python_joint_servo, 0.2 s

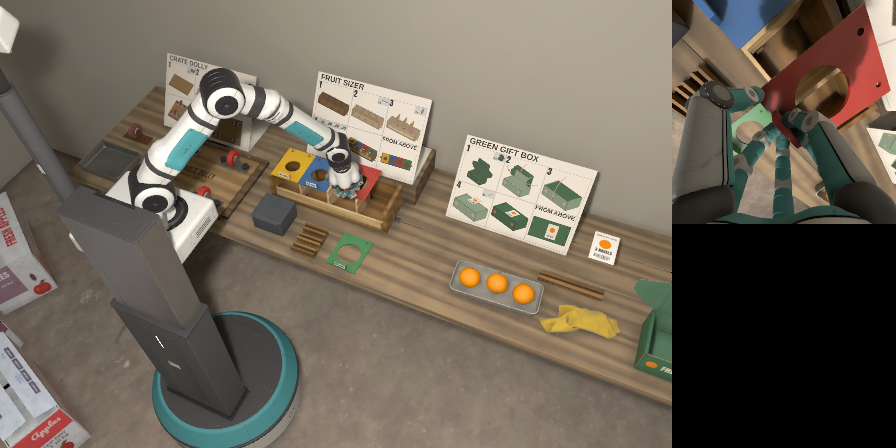R joints 45 39 102 16 31 34, 490 -384 180, 20 -1 -98, -3 -100 0, 36, tips 0 -49 147, 10 -4 147, 10 11 149, -10 11 148, -9 -4 147. Torso joints 824. Base. Camera -664 -1002 1653, 54 32 -78, 43 -90 -7
arm.servo_j([0.790, 0.688, 1.779, 0.271, 0.543, 0.587])
arm.gripper.move(0.036)
arm.move_thumb(0.000, -0.049, 0.147)
arm.move_index(0.010, -0.004, 0.147)
arm.move_middle(0.010, 0.011, 0.149)
arm.move_ring(-0.010, 0.011, 0.148)
arm.move_little(-0.009, -0.004, 0.147)
torso.move(0.824)
base.move(0.000, 0.000, 0.000)

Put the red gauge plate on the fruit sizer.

arm.servo_j([0.732, 0.657, 1.846, 0.293, 0.497, 0.603])
arm.gripper.move(0.021)
arm.move_index(-0.002, 0.000, 0.140)
arm.move_middle(0.004, 0.006, 0.145)
arm.move_ring(-0.002, 0.006, 0.144)
arm.move_little(0.002, 0.000, 0.140)
